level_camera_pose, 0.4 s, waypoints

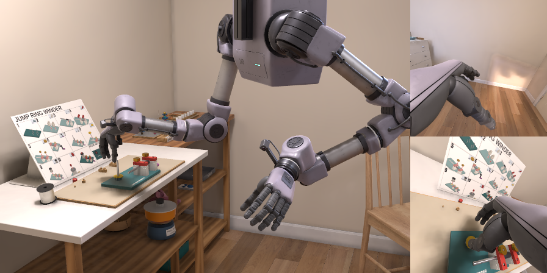R -356 501 1752, 0 100 0, -61 0 79, 45, tips 15 17 125, 23 77 125, 5 77 125, -11 40 66, -27 38 60. L 94 455 1100, -70 69 -17, -7 17 98, 96, tips 15 12 123, 26 -105 124, 5 -106 125, -16 -106 122, -40 -102 103. Base. Camera 619, 0 24 97, 100 2 0
R411625688500600500439500579045t500500500i500500500m500500500r500500500l500500500 L523614525430569483493517598096t500500500i500500500m500500500r500500500l500500500 B500500500

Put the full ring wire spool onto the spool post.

Rm500499500l500500499 L523614525429569483493517598096 B593536500
